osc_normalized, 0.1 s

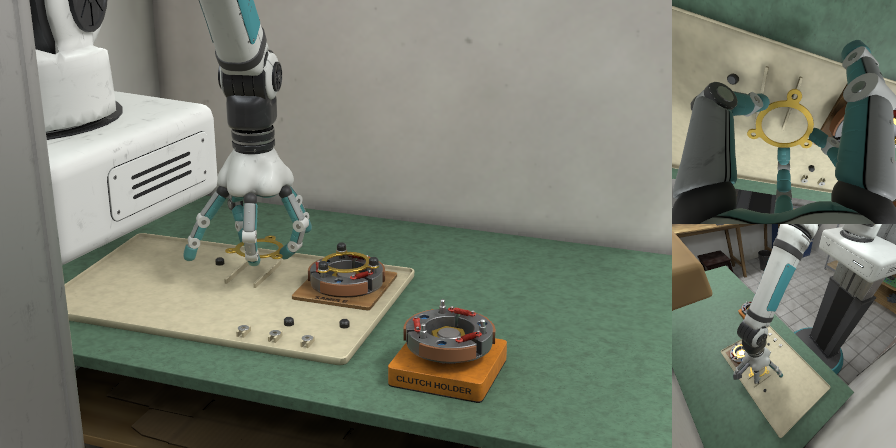R 640 207 52, 0 0 -100, -46 -89 0, 65, tips 0 -40 143, 94 -30 143, 24 33 144, -24 32 143, -93 -30 143. Base. Camera -559 -677 667, 79 49 -37, 52 -85 -2

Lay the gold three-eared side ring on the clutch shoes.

[-0.037, -0.123, 0.039, 0.001, -0.001, 0.038, 0.36, 0.000, 0.000, 0.000, 0.000, 0.000, 0.000, 0.000, 0.000, 0.000, 0.000, 0.000, 0.000, 0.000, 0.000, 0.000, 0.000, 0.000, 0.000]
